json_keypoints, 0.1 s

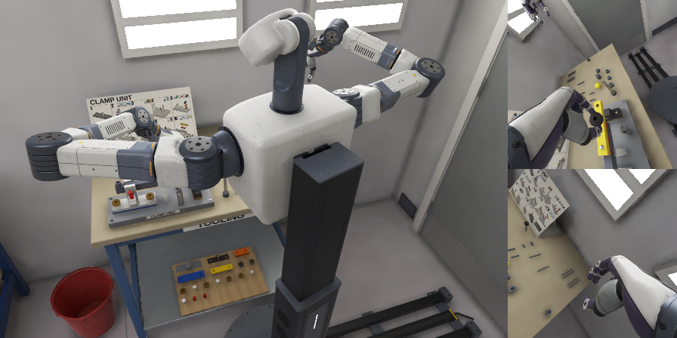R 449 -401 386, 0 -1 -100, 99 17 0, 36, tips 15 21 124, 24 72 125, 6 72 125, -10 40 66, -22 39 59. L 443 149 209, -1 -1 -100, 0 100 -1, 13, tips 15 -27 124, 15 -66 125, 7 -45 63, -10 -43 56, -22 -42 51. Base. Camera -554 495 1015, 64 -43 -63, -55 -84 2
{"right": {"points": [449.0, -399.9, 505.7, 422.0, -405.4, 385.6, 476.8, -395.9, 385.8], "thumb": [14.7, 21.5, 124.4], "index": [23.8, 72.1, 125.2], "middle": [6.5, 72.1, 125.4], "ring": [-9.9, 40.4, 65.8], "little": [-21.6, 38.9, 59.3]}, "left": {"points": [443.8, 150.1, 329.1, 443.3, 165.3, 208.9, 443.2, 132.2, 209.3], "thumb": [15.2, -27.4, 124.3], "index": [14.8, -66.4, 125.2], "middle": [6.5, -44.6, 63.4], "ring": [-9.9, -42.8, 56.5], "little": [-21.7, -41.7, 51.3]}, "base": [0.0, 0.0, 0.000]}

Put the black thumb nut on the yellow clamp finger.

{"right": {"points": [449.2, -400.0, 505.6, 422.0, -405.6, 385.5, 477.0, -396.0, 385.6], "thumb": [14.8, 20.7, 124.4], "middle": [6.5, 72.0, 125.4], "little": [-21.3, 38.8, 59.3]}, "left": {"points": [472.1, 181.8, 328.1, 470.6, 191.0, 208.0, 470.4, 170.8, 208.2], "thumb": [16.2, -38.5, 121.4], "index": [16.9, -54.7, 122.3], "middle": [6.5, -44.5, 63.2], "ring": [-9.9, -43.0, 56.1], "little": [-21.4, -41.7, 51.2]}, "base": [-0.1, -0.2, 0.000]}
